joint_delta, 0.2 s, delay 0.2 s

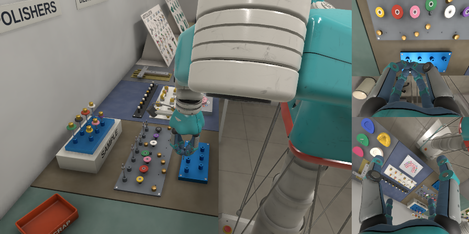R joints 113 73 -75 115 123 -97 -21, 354 -224 1182, 0 0 -100, 0 100 0, 126, tips 0 -73 123, 72 0 123, 0 72 123, -72 0 123. L joints 100 62 -105 123 -86 62 37, 377 215 934, 1 0 -100, 78 -63 1, 3, tips 0 8 123, 8 0 123, 0 -8 123, -8 0 123. Torso joints 454. Camera 294 676 1341, 20 -81 -55, -96 -26 4

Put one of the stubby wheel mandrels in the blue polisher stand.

L493487497591440492618497t500493496i491500495m500510494r509500495
